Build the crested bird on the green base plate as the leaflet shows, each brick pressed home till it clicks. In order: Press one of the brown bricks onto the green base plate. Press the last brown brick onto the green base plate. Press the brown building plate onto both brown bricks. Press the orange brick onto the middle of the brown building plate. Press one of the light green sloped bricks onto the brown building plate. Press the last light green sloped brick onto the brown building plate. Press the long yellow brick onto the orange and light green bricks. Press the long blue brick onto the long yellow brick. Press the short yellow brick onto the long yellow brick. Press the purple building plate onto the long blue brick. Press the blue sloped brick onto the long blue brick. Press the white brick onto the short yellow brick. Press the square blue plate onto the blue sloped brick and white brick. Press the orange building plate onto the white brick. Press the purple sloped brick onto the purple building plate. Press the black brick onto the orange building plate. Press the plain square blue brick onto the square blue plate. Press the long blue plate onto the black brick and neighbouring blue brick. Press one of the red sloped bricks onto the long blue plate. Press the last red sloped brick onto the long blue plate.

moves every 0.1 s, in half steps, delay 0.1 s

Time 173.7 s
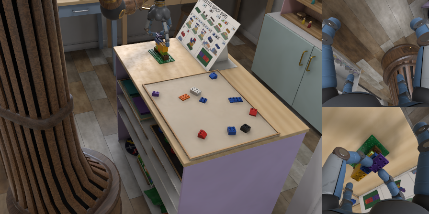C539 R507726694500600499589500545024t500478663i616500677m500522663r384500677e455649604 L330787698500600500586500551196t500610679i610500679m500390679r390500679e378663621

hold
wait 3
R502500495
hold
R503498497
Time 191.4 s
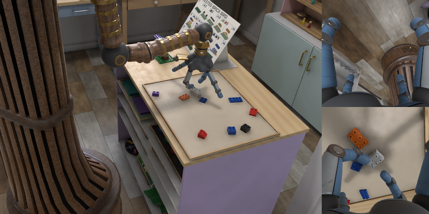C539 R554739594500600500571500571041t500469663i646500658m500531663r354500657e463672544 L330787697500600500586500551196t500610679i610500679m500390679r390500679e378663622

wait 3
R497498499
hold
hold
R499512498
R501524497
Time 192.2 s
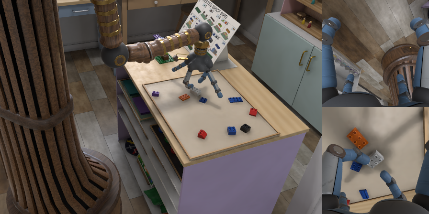C539 R554739594500600500571500571041t500469663i646500658m500531663r354500657e463672544 L330787697500600500586500551196t500610679i610500679m500390679r390500679e378663622

R501530497
R499528498
R497520499t500503499i499500501m500496498r502500502
R497510499t500501500i500500499m500498500r501500500
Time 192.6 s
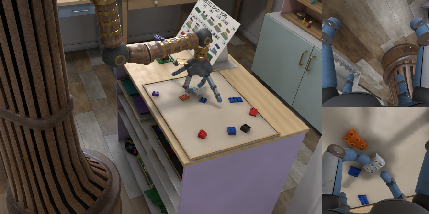C539 R554746594500600500571501571041t500470663i646500658m500531663r354500657e463672544 L330787697500600500586500551196t500610679i610500679m500390679r390500679e378663622

R499504498t500503499i499500501m500495498r502500502
R499500498t500500501i501500499m500500501r499500499
Ri504500497m500501501
Ri503500497
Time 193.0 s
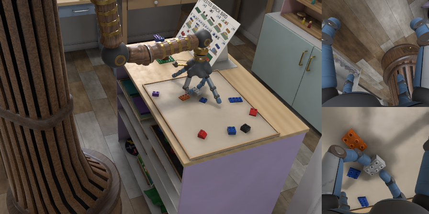C539 R554747594500600500571500571036t500472662i644500660m500527662r355500658e463672544 L330787697500600500586500551196t500610679i610500679m500390679r390500679e378663622

Rt500502500i501500499m500498500
Rt500508500m500492500
Rt500506500m500494500
R499498498t500504497i497500502m500494496r503500502
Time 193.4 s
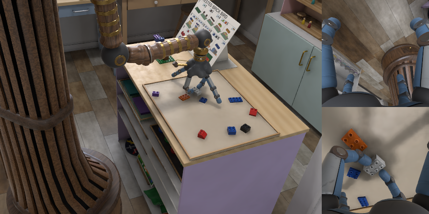C539 R554747594500600500571500571028t500476663i646500658m500524663r354500657e463672544 L330787697500600500586500551196t500610679i610500679m500390679r390500679e378663622

Rt500505496i495500504m500492494r507500506
Rt500502498i494500505m500496497
Rt500503499i494500505m500496499
R499494498i495500504m500495498r504500503
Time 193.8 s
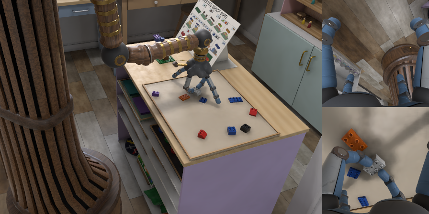C539 R554746594500600500571500571025t500477662i641500662m500522661r360500662e463672544 L330787697500600500586500551196t500610679i610500679m500390679r390500679e378663622

R498488501t500504498i496500503m500494497r504500503
R494482505t500505497i497500502m500493496r504500503
R489476509i497500502r504500503
R481470520t500506496i497500502m500492495
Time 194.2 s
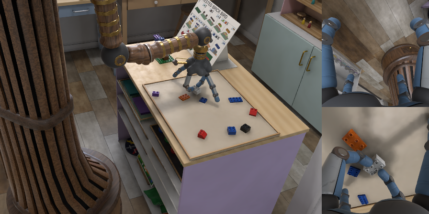C539 R553744595500600500571500571025t500478662i636500666m500522662r364500666e463672544 L330787697500600500586500551196t500610679i610500679m500390679r390500679e378663622

R469466534500502500500i497500502m500490494r503500502
R458464548500504500500t500507496i497500502r503500502
R449462561500506500500i497500502m500489493r503500502
R438462572501508502500t500508495i497500502m500488493r503500502
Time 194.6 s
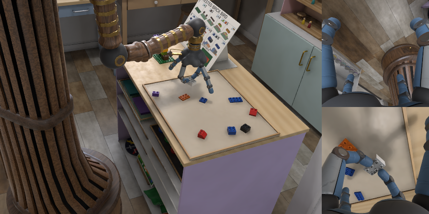C539 R546736604500600500572500569025t500478662i632500668m500522662r368500668e462672542 L330787697500600500586500551196t500610679i610500679m500390679r390500679e378663622

R432464582501510502500t500509494i497500502m500487492r503500502
R433464588500512500500i497500502m500486491
R439462592500512500500t500510493i497500502m500485490r503500501
R445464596501512502500e492492565
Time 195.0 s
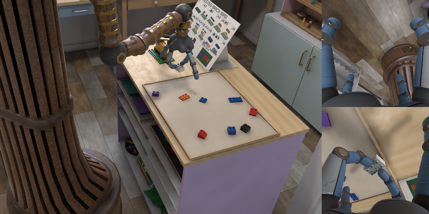C539 R532728622501600499578500563025t500478663i629500670m500522663r371500670e461672546 L330787697500600500586500551196t500610679i610500679m500390679r390500679e378663622

R450464598501514502500t500511493i497500502m500483489r503500501
R455464604501514502500
R467462605501512502500t500512491i497500501m500482487r502500502
R474464607503512501500
